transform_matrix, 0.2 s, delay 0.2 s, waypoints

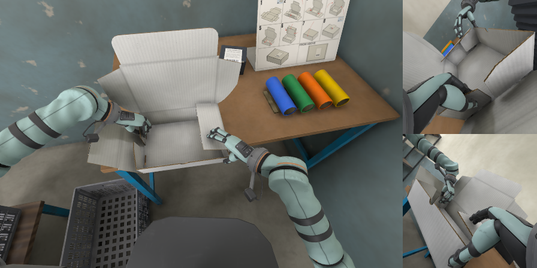R 374 -40 879, 33 47 -82, 64 52 56, 80, tips 13 -7 104, 18 85 105, 4 86 105. L 440 214 842, 1 -1 -100, -31 95 -1, 0, tips 11 -34 105, 18 -42 105, 4 -45 104. Base. Head 2 50. Camera 138 2 1336, 53 2 -85, 3 -100 0
right matrix: -0.693 0.643 0.326 0.374 0.709 0.524 0.472 -0.040 0.133 0.558 -0.819 0.879; gripper: 0.080; thumb: 0.013 -0.007 0.104; index: 0.018 0.085 0.105; middle: 0.004 0.086 0.105
left matrix: -0.951 -0.309 0.012 0.440 -0.309 0.951 -0.006 0.214 -0.010 -0.009 -1.000 0.842; gripper: 0.000; thumb: 0.011 -0.034 0.105; index: 0.018 -0.042 0.105; middle: 0.004 -0.045 0.104
base: 0.000 0.000 0.000
head: 0.030 0.870

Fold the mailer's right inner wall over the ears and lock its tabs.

right matrix: -0.741 0.643 0.196 0.376 0.671 0.691 0.270 -0.043 0.038 0.332 -0.943 0.865; gripper: 0.068; thumb: 0.013 0.000 0.106; index: 0.018 0.078 0.106; middle: 0.004 0.084 0.106
left matrix: -0.952 -0.306 0.002 0.440 -0.306 0.952 -0.004 0.215 -0.001 -0.005 -1.000 0.833; thumb: 0.017 -0.065 0.089; index: 0.015 -0.023 0.095; middle: 0.004 -0.038 0.101
